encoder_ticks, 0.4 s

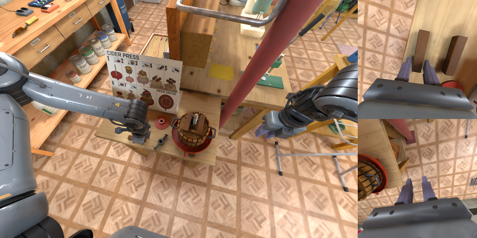R joints 135 43 -131 112 -71 27 -28, 458 -268 204, 0 0 -100, -1 -100 0, 26. L joints 111 37 -132 125 -68 -2 88, 368 256 23, -2 20 -98, 99 11 0, 33. Torso joints 553. Base. Camera 222 15 646, 45 11 -89, 24 -97 0
3585,2532,562,3322,1235,2353,1735,26,3317,2464,542,3467,1274,2027,3047,33,553,0,0,2048

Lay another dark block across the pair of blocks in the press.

3585,2532,562,3322,1235,2353,1735,26,3316,2464,542,3467,1274,2027,3047,0,553,0,0,2048
